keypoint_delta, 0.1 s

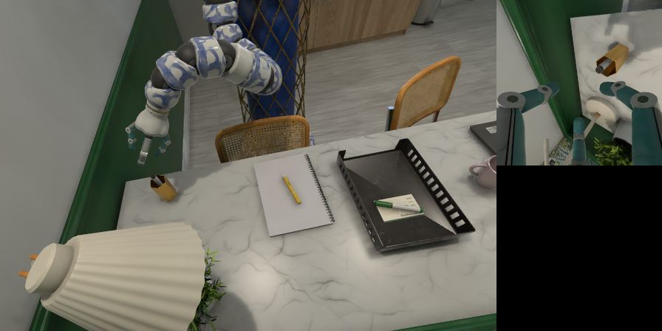R -386 502 421, -57 76 -31, 79 40 -46, 66, tips 0 -41 147, 35 20 147, -36 20 147. Camera 748, -11 82 56, 99 13 0

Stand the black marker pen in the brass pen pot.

done
